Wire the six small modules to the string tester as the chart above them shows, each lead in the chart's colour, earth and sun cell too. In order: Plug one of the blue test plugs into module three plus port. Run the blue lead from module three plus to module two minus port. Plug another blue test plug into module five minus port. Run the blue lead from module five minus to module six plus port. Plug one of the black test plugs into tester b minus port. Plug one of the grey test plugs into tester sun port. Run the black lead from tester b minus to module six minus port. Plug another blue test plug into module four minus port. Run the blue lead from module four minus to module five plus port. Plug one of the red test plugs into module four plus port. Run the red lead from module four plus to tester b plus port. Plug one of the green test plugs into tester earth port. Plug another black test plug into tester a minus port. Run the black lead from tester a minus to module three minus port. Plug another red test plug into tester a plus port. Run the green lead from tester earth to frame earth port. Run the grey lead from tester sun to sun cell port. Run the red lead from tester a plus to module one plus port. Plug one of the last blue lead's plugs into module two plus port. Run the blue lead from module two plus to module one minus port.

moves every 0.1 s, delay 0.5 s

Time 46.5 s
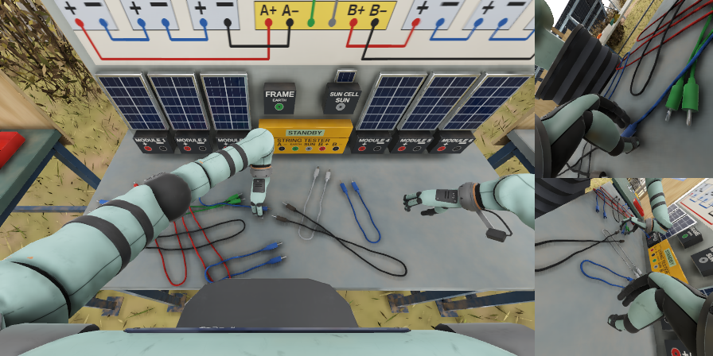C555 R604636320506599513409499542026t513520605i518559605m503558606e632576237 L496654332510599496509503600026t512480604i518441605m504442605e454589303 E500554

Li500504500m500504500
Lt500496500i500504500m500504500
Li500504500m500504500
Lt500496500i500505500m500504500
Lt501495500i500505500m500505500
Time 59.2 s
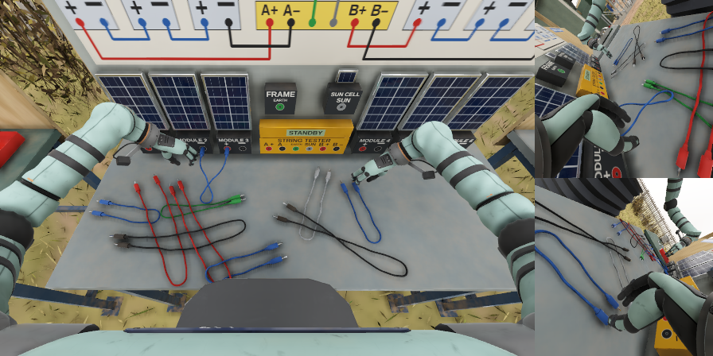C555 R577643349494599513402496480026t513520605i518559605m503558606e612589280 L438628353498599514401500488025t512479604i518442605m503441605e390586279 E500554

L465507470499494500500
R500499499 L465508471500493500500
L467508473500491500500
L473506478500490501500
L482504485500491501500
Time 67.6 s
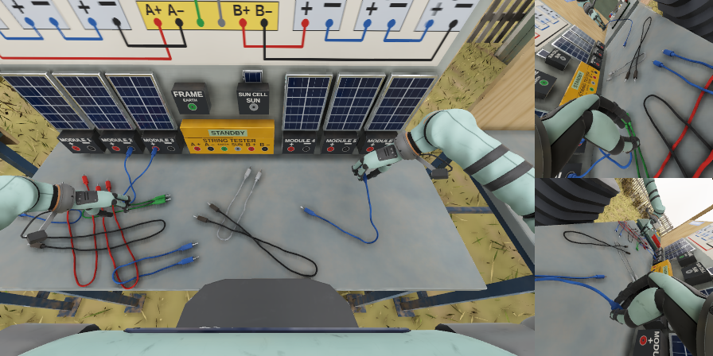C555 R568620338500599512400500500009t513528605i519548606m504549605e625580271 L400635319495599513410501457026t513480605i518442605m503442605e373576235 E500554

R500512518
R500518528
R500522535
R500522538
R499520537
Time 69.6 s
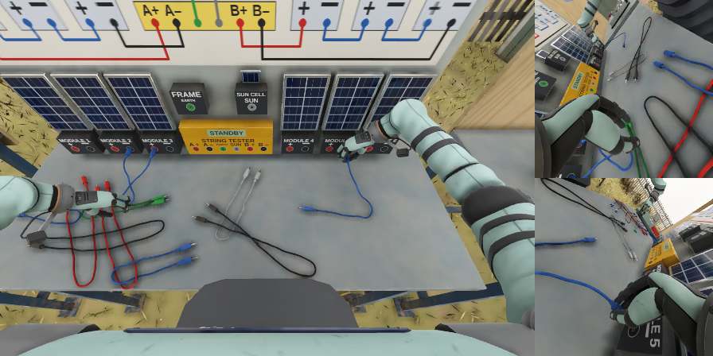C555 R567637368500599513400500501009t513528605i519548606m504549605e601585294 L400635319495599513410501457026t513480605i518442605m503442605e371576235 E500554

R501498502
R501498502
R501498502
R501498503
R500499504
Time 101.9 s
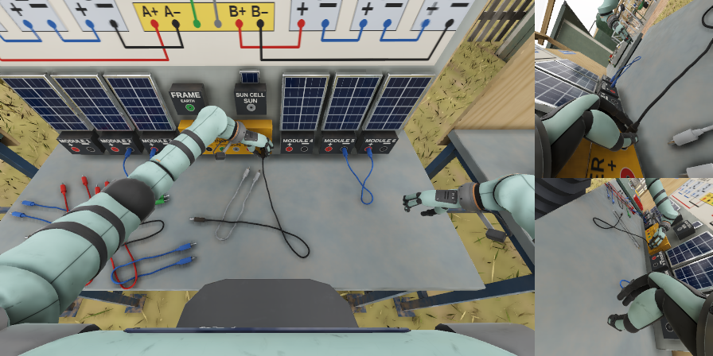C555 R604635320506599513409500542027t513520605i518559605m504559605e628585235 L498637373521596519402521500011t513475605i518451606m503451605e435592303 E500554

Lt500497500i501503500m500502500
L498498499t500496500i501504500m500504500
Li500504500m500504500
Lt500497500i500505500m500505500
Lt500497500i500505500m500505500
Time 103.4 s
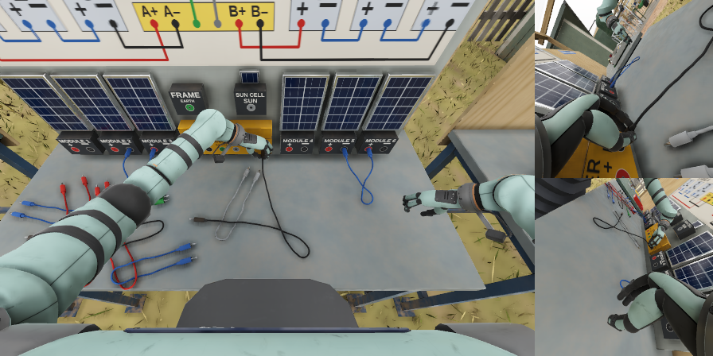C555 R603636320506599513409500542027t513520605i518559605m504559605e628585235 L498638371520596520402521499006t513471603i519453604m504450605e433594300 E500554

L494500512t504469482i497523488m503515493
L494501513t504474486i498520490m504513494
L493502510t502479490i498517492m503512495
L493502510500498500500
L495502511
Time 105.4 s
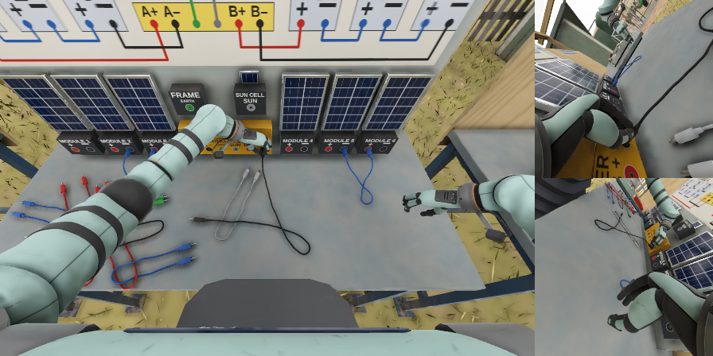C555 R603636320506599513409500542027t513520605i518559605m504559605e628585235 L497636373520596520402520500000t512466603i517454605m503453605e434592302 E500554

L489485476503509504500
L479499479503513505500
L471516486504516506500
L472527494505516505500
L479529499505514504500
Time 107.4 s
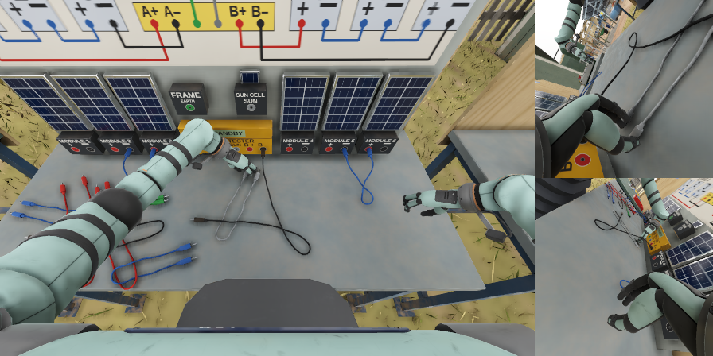C555 R604636320506599513409500542027t513520605i518559605m504559605e628585235 L482650364513596524406505534025t513480605i518441605m503441605e429595298 E500554

hold
Lt501494500i500505500m500505500
hold
Li500506500m500505500
Lt501495500i500506500m500505500
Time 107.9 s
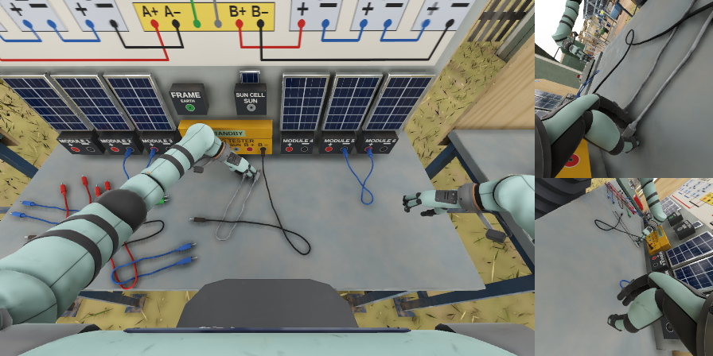C555 R603636320506599513409500542027t513520605i518559605m504559605e628585235 L482654364513596524406505533025t512480604i518441605m503441605e430596299 E500554

Lt500495500i500506500m500505500
Lt500495500i500507500m500505500
Lt500500499i500507500m500505500
Lt501495498i500505498m500501499
Lt501487496i499509496m500503498
Lt502479493i499512494m500504497
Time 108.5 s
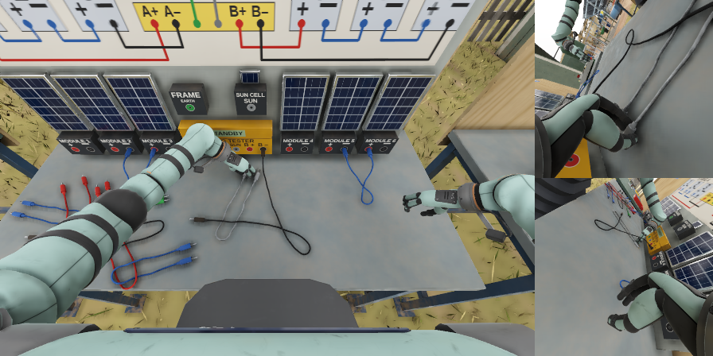C555 R603636320506599513409500542027t513520605i518559605m504559605e628585235 L482654364513596524406505533014t513474605i518447606m503447605e431596299 E500554

Lt502480493
Li499513495m501506498
L499498499
L499494499
L499485497501499502500t502484494i500512495m500505497
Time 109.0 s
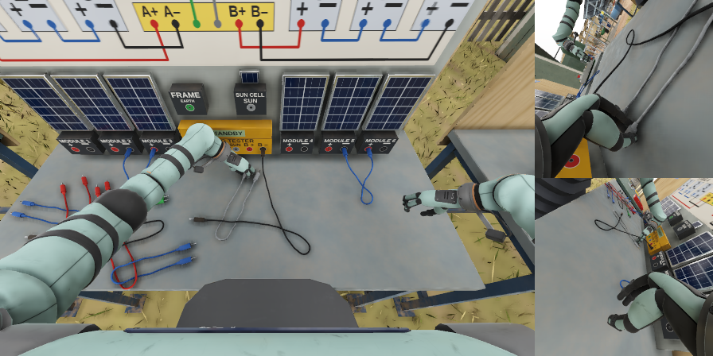C555 R603636320506599513409500542027t513520605i518559605m504559605e628585235 L482654364514596524406505533009t513473604i518451606m503451605e430596299 E500554

L499475493502497505500t502487496i500510497m500504498
L496470489502493509500
L493469487503489514500t502485495i499511496m500505498
L492474491504486518500t502483494i498512495
L490482499503485519500t503481492i498513494m500506497
L491490508502487517500
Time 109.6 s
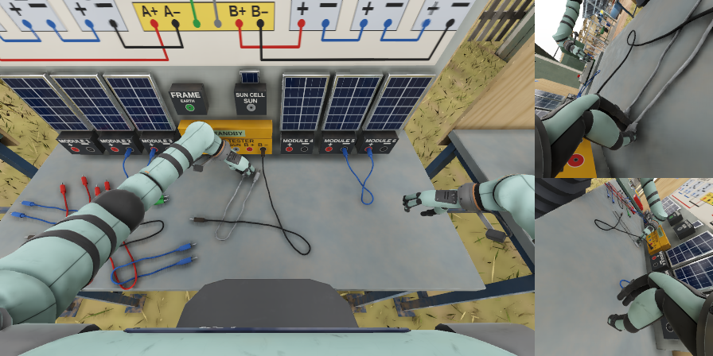C555 R603636320506599513409500542027t513520605i518559605m504559605e628585234 L482651364512596524406503533008t512471604i518451606m504451605e428596298 E500554

L495497515501489515500t503481493
L498500516500492511500t502483494i500512495m500505498
L499499511500496505500t502481493i500514495m500506498
L499498505i500513495
L498498501t502487496i499510497m500504499
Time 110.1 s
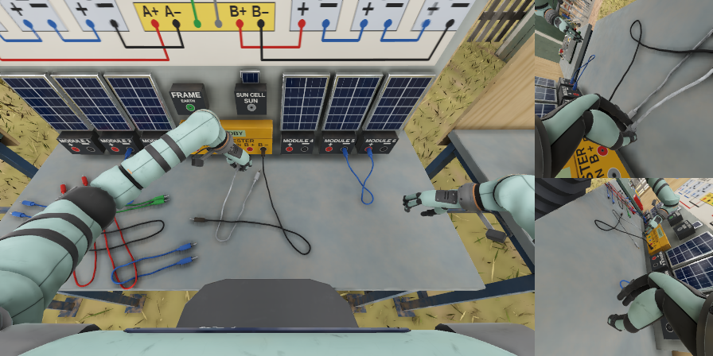C555 R604635320506599513409500542027t513520605i518559605m504559605e629585235 L479638360483594529403478514008t512472604i518451606m504451605e418591298 E500554

Lm500504498
hold
hold
hold
L500499500
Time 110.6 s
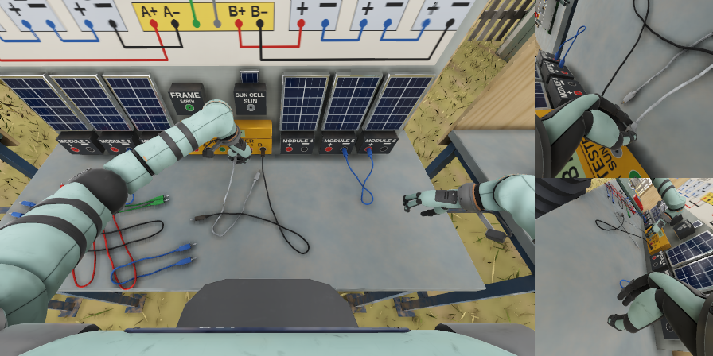C555 R603636319506599513409500542027t513520605i518559605m504559605e628585234 L476638366460588526409459500008t513471604i518451606m503451605e424586303 E500554

L500499501
L500498503
L500498504
L499498504
L499499503
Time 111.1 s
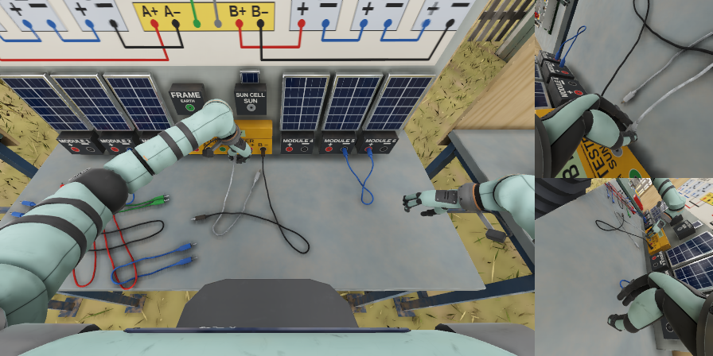C555 R603636320506599513409500542027t513520605i518559605m504559605e628585235 L476637367461588526409459500008t513472605i517451606m503451605e424586304 E500554

L499499502
L499498502
L499498502
L499499502t500486495
L499499504t500484494i500511495
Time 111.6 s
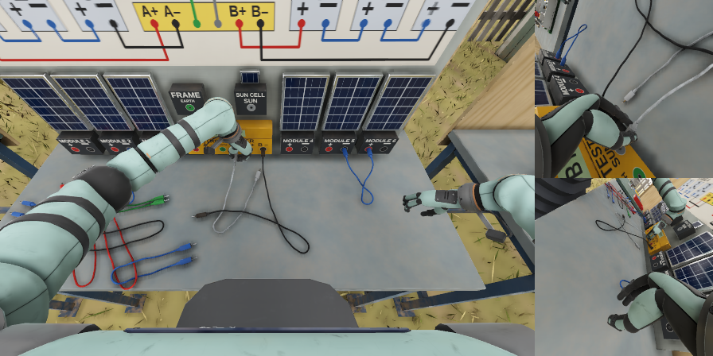C555 R603636320506599513409500542027t513520605i518559605m504559605e628585235 L476637369461588526409459500008t513472605i517451606m503451605e426585305 E500554

L499498505t500482493i499512495m501504498
L499499498t500481492i499514494m501505498
Lt500481493
L499499498
hold
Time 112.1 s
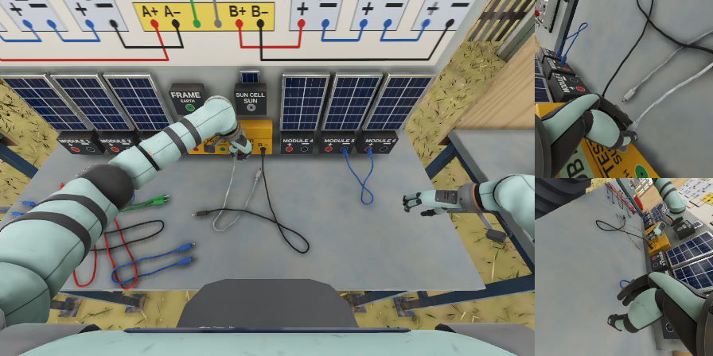C555 R603635320506599513409500542027t513520605i518559605m504559605e628585235 L476638371461588526409459500008t513472605i518451606m503451605e427585306 E500554

hold
hold
L500498499
L499498500
L499498502t501484494i499512495m500504498
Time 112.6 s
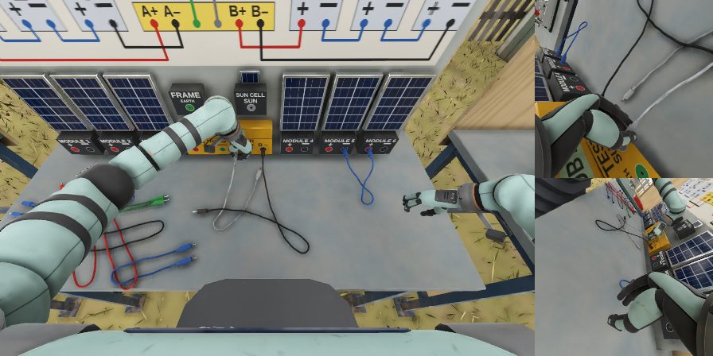C555 R603636320506599513409500542027t513520605i518559605m504559605e628585234 L476638371461588526409459500007t513471604i518451606m504451605e427585305 E500554

L499498503t501487496i499510497m500503499
Lt501485495i499511496m500504499
Lt501483493i499513495m500505498
Lt501481492i499514494
hold
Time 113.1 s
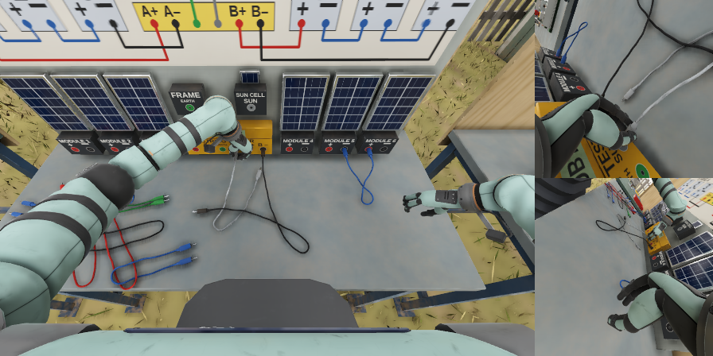C555 R603636320506599513409500542027t513520605i518559605m504559605e628585234 L476637371461588526409459500007t513471604i518451606m504451605e427585305 E500554

Lt500486495i499510496m500504498
L499499501t500495499i499503499m500501500
Lt500501500i500499500m500499500
L499499502t500501500i500499500m500499500
L498499501t499502500i500498500m500498500
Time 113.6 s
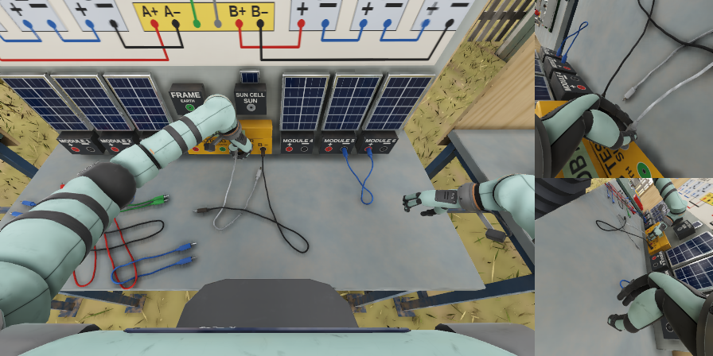C555 R603636320506599513409500542027t513520605i518559605m504559605e628585235 L476637372461588526409459500007t514471604i519451606m504451605e428584306 E500554

L498500495496498500500t499502500i500498500m500497500
L497501490493497500500t499504500i500495500m500495500
L498500492i499497500
Lt500502500m500498500
hold
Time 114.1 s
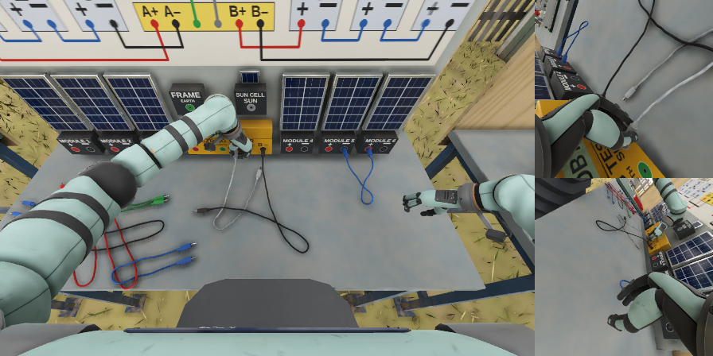C555 R603636320506599513409500542027t513520605i518559605m504559605e628585235 L476637373461588526409459500011t514473605i519449606m504450605e429584306 E500554

hold
Lt500496500i500505499m500503500
Lt500494500i500507499m500505500
L499498499m500505500
Lt500495500i500505500m500505500
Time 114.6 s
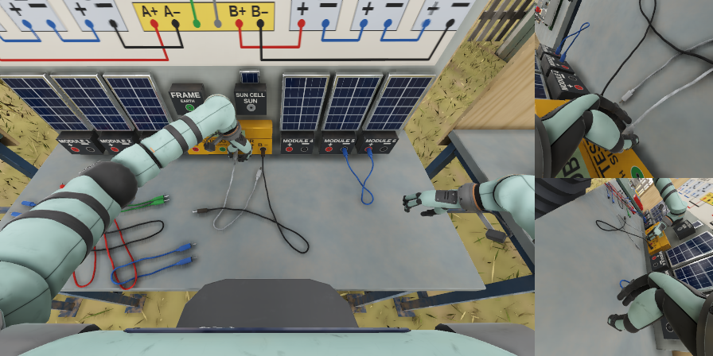C555 R603636320506599513409500542027t513520605i518559605m504559605e628585235 L476638370460590520409459500019t513477605i518445606m504445605e429584306 E500554

L498498499t499500500i500504501m500500499
Lt500498499i499500500m500501499
Lt501483494i499508496m500506497
Lt503470486i499517491m500511496
Lt503472487
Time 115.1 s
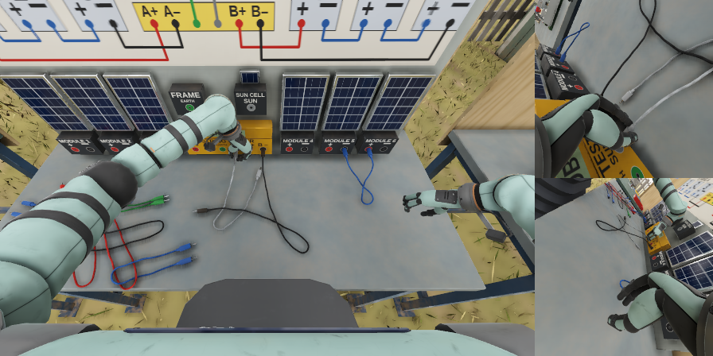C555 R603636320506599513409500542027t513520605i518559605m504559605e628585235 L476638370460590520409459500010t513473605i518451605m504449606e429584306 E500554

L499498502499499500500t503472486i500518491m501511495
L497498506t504470484i502520490m501512494
L496498508t501474486i501519490
L496498508t500477488i499516492m500510495
L495498510t498481492i499513495m501508497
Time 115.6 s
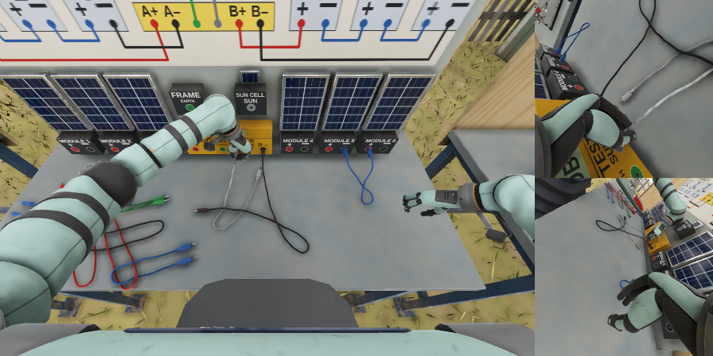C555 R603636320506599513409500542027t513520605i518559605m504559605e628585235 L476638370460590519409459500006t513470604i515452605m503450605e428584306 E500554

L494498512t497486494i500510496m501507497
L494499512t498491497i501507498m501505498
L494500512t496497499i499504499m500504499
L493499511
hold
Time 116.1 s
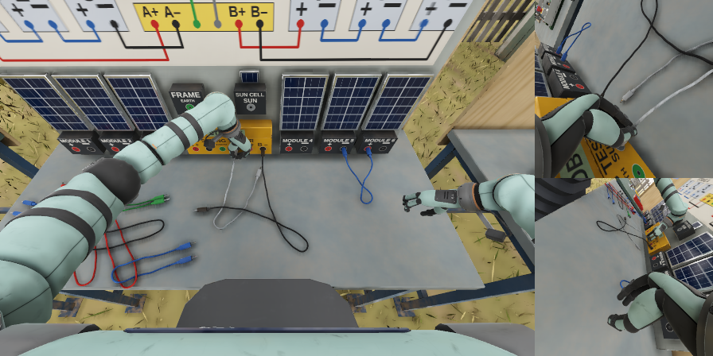C555 R603635320506599513409500542027t513520605i518559605m504559605e628585236 L475637372460590518409459500002t517466603i516453604m503450605e430583308 E500554

L494502510
L496503509
L497503504
L498503499
L498503499
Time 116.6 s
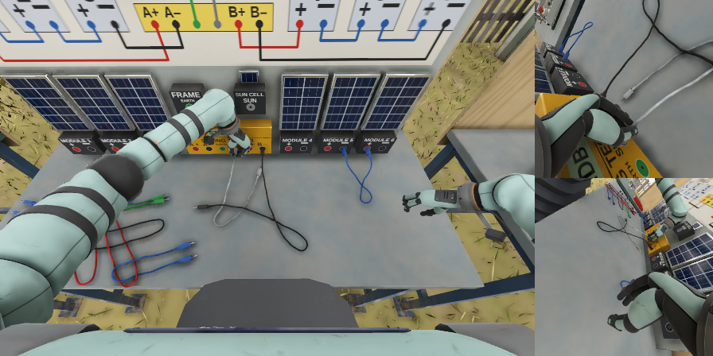C555 R603635321506599514409500542027t513520605i518559605m504559605e628585237 L474637375460590518408460500004t519466603i519450606m503448606e432582310 E500554

hold
hold
L497501501
R498498500500499500500 Lt498496499i500503499m500503499
R497498500500493500500 L498499500t499499500i500501500m500501500
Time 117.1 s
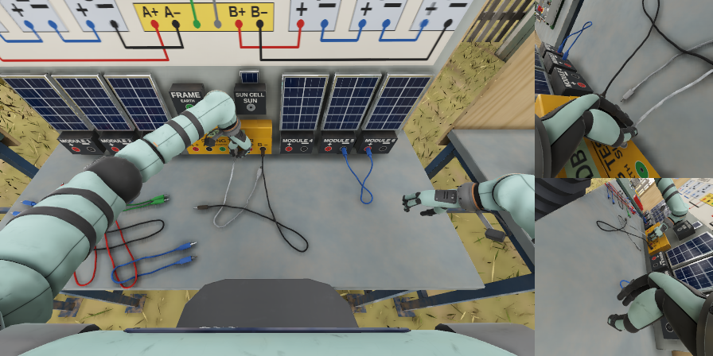C555 R603636320506599513409500542027t513520605i518559605m504559605e628585236 L475637373460590518409459500004t518467604i518452606m503449606e431582308 E500554

R495498501500486500500 L499498499t500501500i500499500m500499500
R487497502500480500500 L500497499499500500500i500499500m500499500
R478496503499475500500 L500496499t500502500i500498500m500498500
R469495504499472501500 L502493496t500503500i500497500m500497500
R461494505500472501500 L502489492500499499500t499507500i500493499m500495499
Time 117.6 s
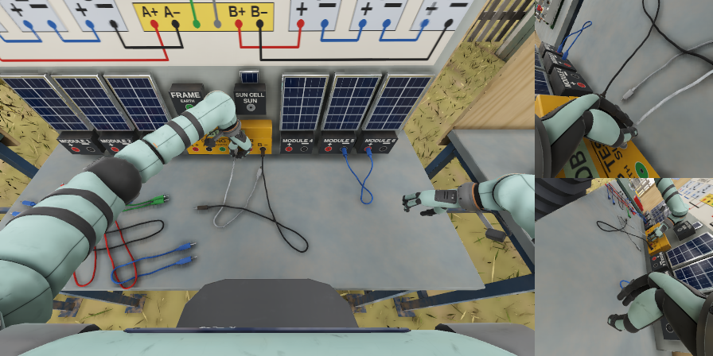C555 R603635320506599513408500540027t513520605i518559605m504559605e628585236 L475637373460590518409459500004t517467604i518452606m503449606e431583308 E500554

R454493506500472500500 L497483480500497497500t497509500i500492499m500494499
R450492507499473500500 L489479468500494495500t496508501
R448492507499475501500 L475483464500493493500
R447492507499476501500 L464490464499493493500
R447492507499476500500e472508544 L458495466499493493500t499501500
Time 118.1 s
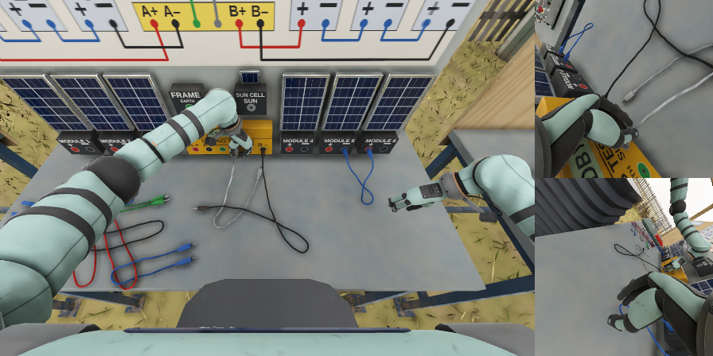C555 R592634321499599513400499497027t513520605i518559605m504559605e628585246 L477635371460590517409459500010t518470604i518449606m503446606e430582307 E500554

R448493508500476500500 L456499469499494494500t499501500m501500500
R449493508500477501500 L455501471499495495500
R449492508499476501500 L453501473499494495500
R449493508499475500500 L453503474500494495500
R449493507500474500500 L453504475500495495500
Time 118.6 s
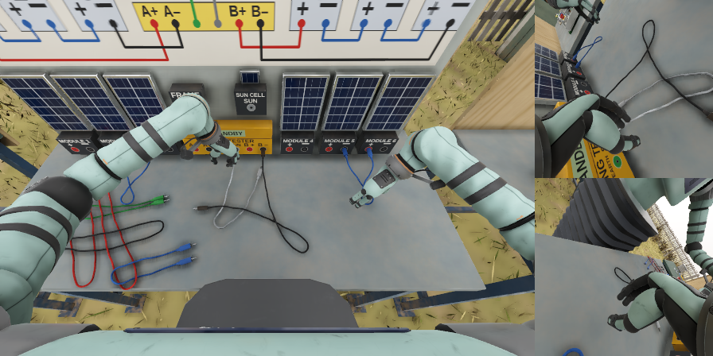C555 R564631326492599510414498449027t513520605i518559605m504559605e619588269 L466628354468594514406469489025t514479605i518442605m503441605e410585298 E500554

R453493507500473500500 L453504476500495496500e474494457
R459494506500473500500 L453504476500495496500e478493457
R467495505500473500500 L453505477500495495500
R476495503500473500500 L453506478501494495500
R486496502500478500500 L453506479501493494500
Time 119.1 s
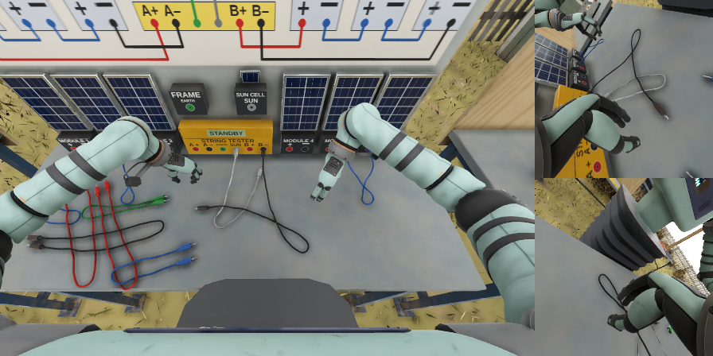C555 R535628330489599503447497415027t513520605i518559605m504559605e599588293 L441629339476596511405479479026t513480605i518442605m504441605e386585276 E500554

R495498500500484500500 L456506480501492494500
R499498499500491500500 L465504484502492494500
L476502489502492494500
L489501494501495496500
L498500498
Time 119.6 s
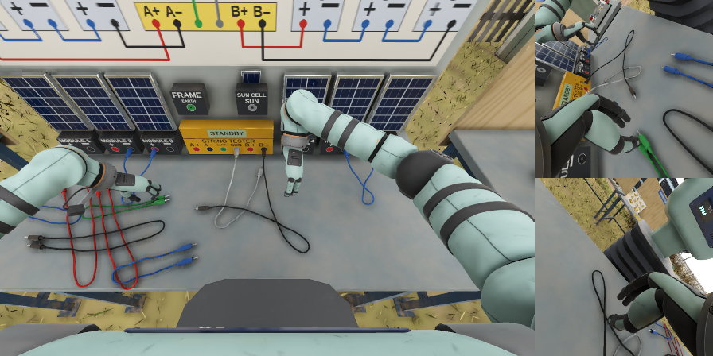C555 R517626334489599496497496400027t513520605i518559605m504559605e573580309 L415633327485598511406489469026t513480605i518442605m504441605e375580252 E500554

hold
hold
hold
hold
R502499498
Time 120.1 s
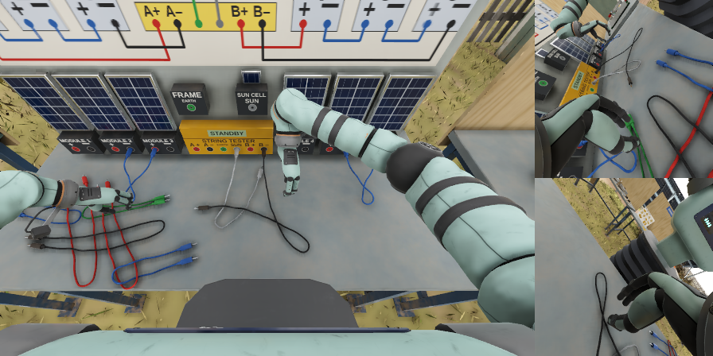C555 R516626334490599495508496400027t513520605i518559605m504559605e568577311 L401635321494599512410500457026t513480605i518442605m504441605e372577238 E500554

R503499498 L502498498
hold
L502498499
hold
hold
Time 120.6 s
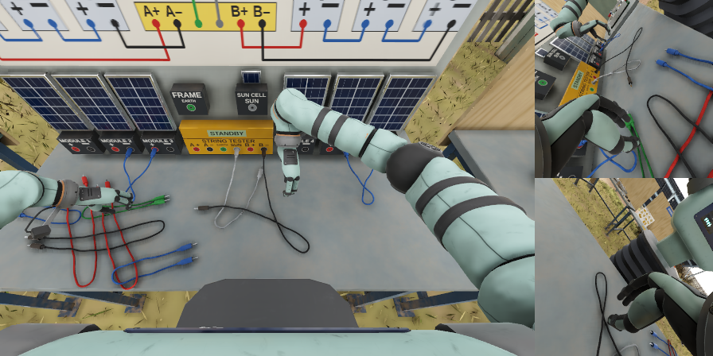C555 R516626334490599495508496400027t513520605i518559605m504559605e568577311 L401635321494599512410500457026t513480605i518442605m504441605e372578238 E500554

R501499499 B500503500
B500512500
B499524500
B499535501
B499545501
B498553501
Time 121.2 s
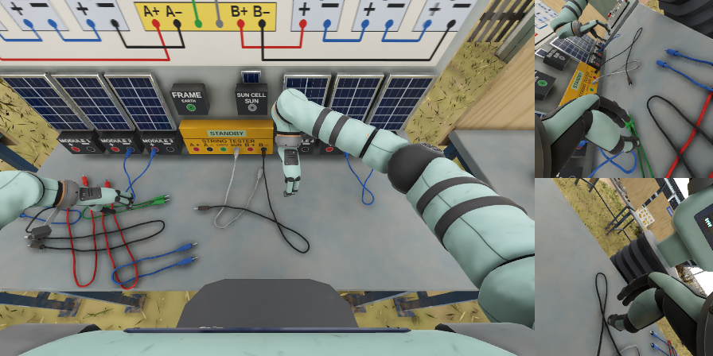C555 R516626334490599495508496400027t513520605i518559605m504559605e569577311 L401635321494599512410500457026t513480605i518442605m504441605e372577238 E500554

B498559501
B498560501
B499559501
B499556500
B499550500
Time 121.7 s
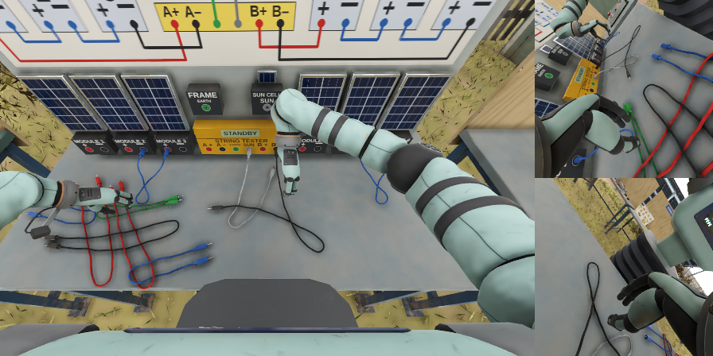C555 R515626334490599495508496400027t513520605i518559605m504559605e566577311 L400635321494599512410499457026t513480605i518442605m504441605e370578237 E500554

B498541501
B499531501
B500519500
B500507500
hold
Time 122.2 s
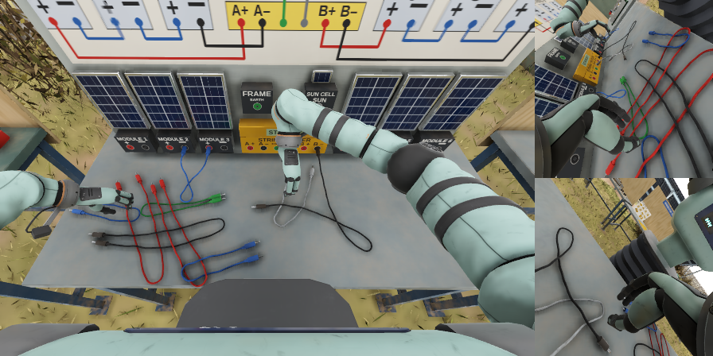C555 R517626334490599495508496400027t513520605i518559605m504559605e570577311 L401635321494599512410500457026t513480605i518442605m504441605e373577238 E500554

hold
hold
hold
hold
hold
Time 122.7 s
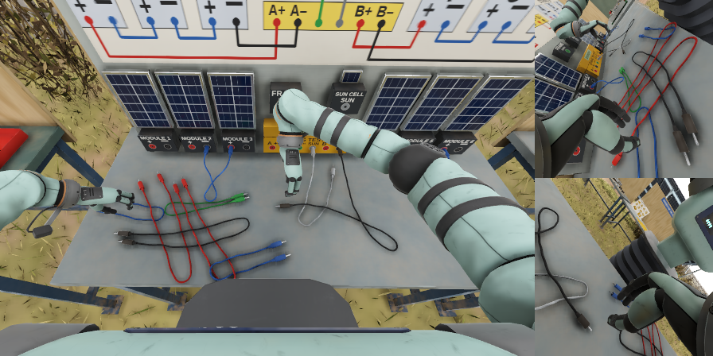C555 R518626334490599495508496400027t513520605i518559605m504559605e572577311 L403636321495599512410500457026t513480605i518442605m504441605e375577238 E500554

hold
hold
hold
R502510499
R500522499
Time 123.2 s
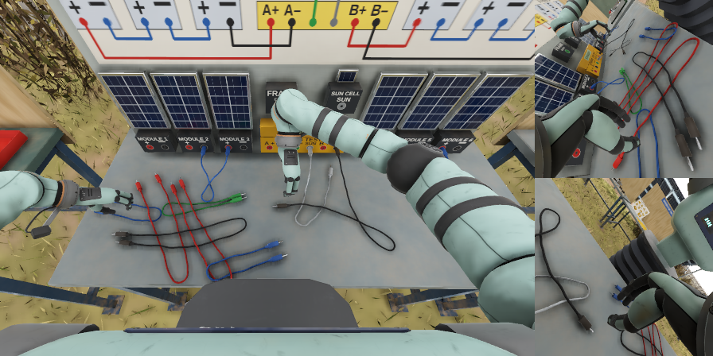C555 R516626334490599495508496400027t513520605i518559605m504559605e568577311 L401635321494599512410500457026t513480605i518442605m504441605e372578238 E500554

R500532499
R501537499501500501500
R502530499
R502518499501501500500
R501507499
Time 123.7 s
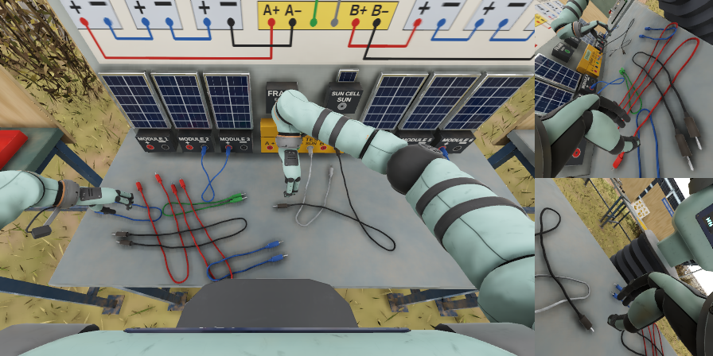C555 R516628334490599495508496400027t513520605i518559605m504559605e568579310 L401635321494599512410500457026t513480605i518442605m504441605e372577238 E500554

hold
hold
R501499499
hold
R501501499500500499500
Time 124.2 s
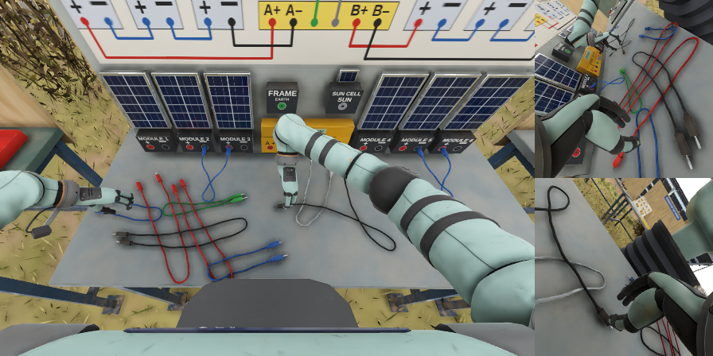C555 R516645334489599495507496400027t513520605i518559605m504559605e562588306 L401635321494599512410500457026t513480605i518442605m504441605e372577238 E500554

R500506498501502496500
R499511498501503495500
R499514499500502496500e487499500
R500514499500501497500e488499500
R501511499e491501498
R501507499e492501498
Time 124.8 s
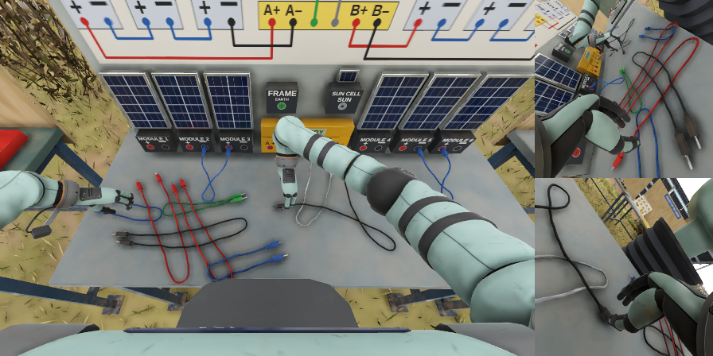C555 R516646334490599495507496400027t513520605i518559605m504559605e561588305 L401635321494599512410500457026t513480605i518442605m504441605e372577238 E500554

R501504499
hold
R501500499
hold
hold
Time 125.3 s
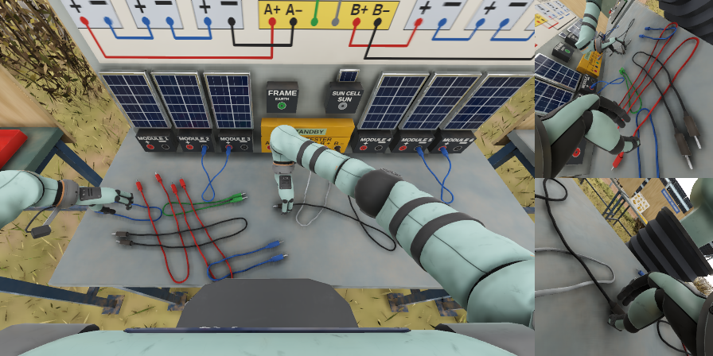C555 R516653334497600496504496400027t513520605i518559605m504559605e556589305 L401635321494599512410500457026t513480605i518442605m504441605e372577238 E500554

Rt500503500i499497500m500497500
Rt500505500i499495500m500495500
Ri500495500m500495500
Rt500505500i500495500m500495500
Rt500505500i500495500m500495500
Rt500506500i500495500m500495500
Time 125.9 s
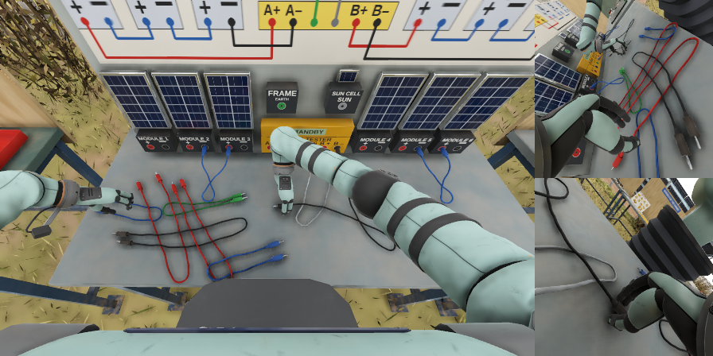C555 R516655334497600496504497400026t513521604i518559605m504559605e554589305 L401635321494599512410500457026t513480605i518442605m504441605e372577238 E500554

Rt500506500i500494500m500495500
Rt500507500i500494500m500495500
Rt500506498i500497499m500498499
Rt501513496i499493497m500497498
Rt502520492i499489494m500495496
